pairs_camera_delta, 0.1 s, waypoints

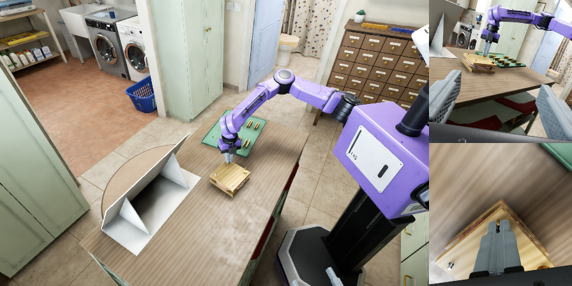R 66 77 1095, 1 74 67, 94 -23 25, 2. L 269 372 637, -27 -69 67, 96 -28 10, 94. Base. Camera 868, -1 -74 -67

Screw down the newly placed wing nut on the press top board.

R: position x=+0 y=+0 z=-1 rotation rx=-0.1 ry=+25.9 rz=+22.7 grip=-2 | L: position x=+0 y=+1 z=+0 rotation rx=-0.1 ry=-0.2 rz=-0.4 | base forward=+0 left=+0 turn_left=+0.0
